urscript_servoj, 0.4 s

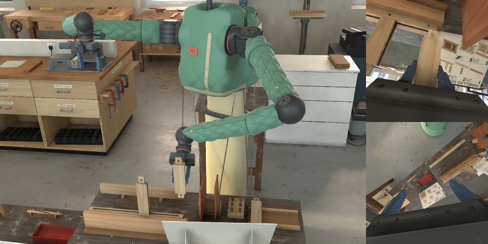R joints 96 61 -78 120 -79 103 -119, 641 -298 675, 0 0 -100, 0 100 0, 110. L joints 74 45 -114 122 15 -89 120, 678 218 251, 67 31 -67, -42 91 0, 48. Torso joints 926. Base. Camera 1814 1067 1231, -73 -53 -44, -57 82 -4
servoj([1.6836, 1.0725, -1.3629, 2.1003, -1.3718, 1.8046, -2.0853]) # right
rq_move(0) # right
servoj([1.2975, 0.7921, -1.9877, 2.1264, 0.2676, -1.5504, 2.0918]) # left
rq_move(144) # left
set_torso([0.926])
set_base([0.000, 0.000, 0.0000])

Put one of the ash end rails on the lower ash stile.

servoj([1.6840, 1.0727, -1.3626, 2.1026, -1.3711, 1.8043, -2.0831]) # right
servoj([1.2528, 0.7207, -2.0225, 2.0297, 0.1344, -1.5821, 2.1450]) # left
rq_move(168) # left
